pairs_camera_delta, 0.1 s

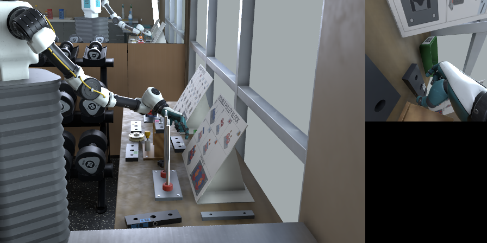R -21 68 1884, 9 90 -43, 99 -2 15, 40, tips 15 9 124, 15 84 125, 6 44 75, -10 40 67, -21 39 60. Base. Camera 661, 2 -95 -30

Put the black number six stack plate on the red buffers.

position x=+1 y=+18 z=-5 rotation rx=+0.4 ry=+0.0 rz=+0.0 grip=-1 thumb thumb_x=+0 thumb_y=+0 thumb_z=+0 index index_x=+0 index_y=+0 index_z=+0 middle middle_x=-1 middle_y=+0 middle_z=+0 ring ring_x=+0 ring_y=+0 ring_z=+0 little little_x=+0 little_y=+0 little_z=+0 | base forward=+0 left=+0 turn_left=+0.0
